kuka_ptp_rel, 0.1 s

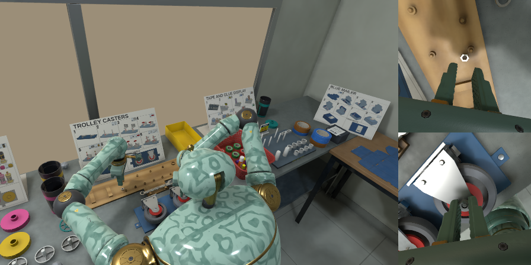R joints 143 23 -123 129 128 -68 139, 393 -93 79, 1 0 -100, -51 -86 -1, 12. L joints 103 23 -82 78 126 -118 -26, 606 123 73, 0 0 -100, -86 51 0, 22. Torso joints 189. Base. Camera -184 315 926, 64 -50 -58, -55 -83 10

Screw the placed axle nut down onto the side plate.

R: PTP_REL {A1 -1.15, A2 0.69, A3 1.13, A4 -0.03, A5 -0.15, A6 -1.51, A7 -5.01}
R: GRIP(8.4)
L: PTP_REL {A1 0.00, A2 -0.04, A3 0.00, A4 -0.05, A5 -0.01, A6 0.00, A7 -0.01}
